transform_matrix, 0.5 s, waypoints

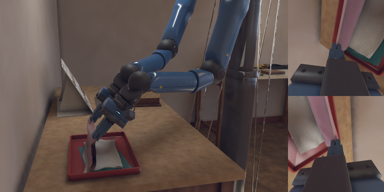R 631 132 117, 64 -4 -76, 76 -6 64, 2. L 644 312 117, 64 -5 -76, -76 6 -65, 2. Base. Camera 745 1163 460, -29 -93 -24, -96 29 1
right matrix: 0.067 0.762 0.644 0.631 0.998 -0.057 -0.036 0.132 0.009 0.645 -0.764 0.117; gripper: 0.002
left matrix: -0.073 -0.762 0.644 0.644 -0.997 0.055 -0.047 0.312 0.001 -0.645 -0.764 0.117; gripper: 0.002
base: 0.000 0.000 0.000

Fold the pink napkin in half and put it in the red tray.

right matrix: 0.070 0.762 0.644 0.610 0.998 -0.051 -0.047 0.134 -0.003 0.646 -0.763 0.102; gripper: 0.000
left matrix: -0.071 -0.762 0.644 0.623 -0.997 0.054 -0.046 0.313 0.000 -0.645 -0.764 0.102; gripper: 0.001
